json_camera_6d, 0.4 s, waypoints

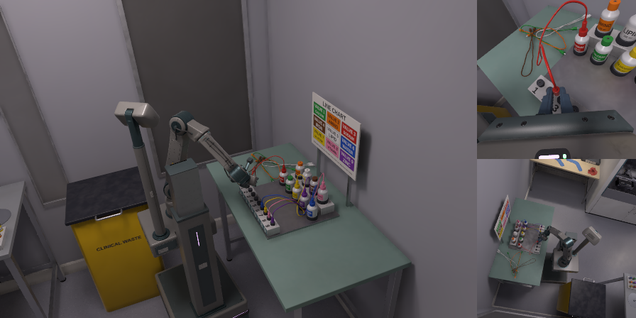R 68 121 1995, 32 24 92, 90 24 -37, 13. Base. Camera 1295, -9 -85 -53
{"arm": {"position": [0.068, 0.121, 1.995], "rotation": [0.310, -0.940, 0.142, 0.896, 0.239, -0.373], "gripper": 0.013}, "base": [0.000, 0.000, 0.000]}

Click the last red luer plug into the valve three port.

{"arm": {"position": [0.071, 0.148, 2.004], "rotation": [0.240, -0.958, 0.160, 0.906, 0.161, -0.392], "gripper": 0.000}, "base": [0.000, 0.000, 0.001]}
